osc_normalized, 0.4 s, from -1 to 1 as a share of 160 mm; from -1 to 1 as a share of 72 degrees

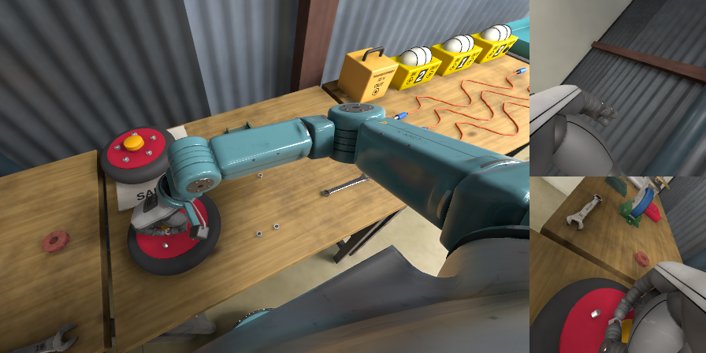R 384 79 84, 0 -1 -100, 33 94 -1, 2, tips 18 34 106, 18 57 108, 6 44 63. L 434 439 631, 100 -8 2, -8 -96 -26, 96, tips 15 12 123, 21 -106 124, 4 -106 125. Base. Head -25 54. Camera 134 -31 535, 53 -25 -81, -42 -91 0

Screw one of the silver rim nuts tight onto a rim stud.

[-0.025, 0.094, -0.027, 0.000, 0.000, 0.017, 1.00, 0.000, 0.000, 0.000, 0.000, 0.000, 0.000, 0.000, 0.000, 0.000, 0.000, 0.000, 0.000, 0.000, 0.000, 0.000, -1.00, 0.000, 0.000, 0.000, 0.000, 0.000, 0.000, 0.000, 0.000, 0.000, 0.000, 0.000, 0.000, 0.000, 0.000]
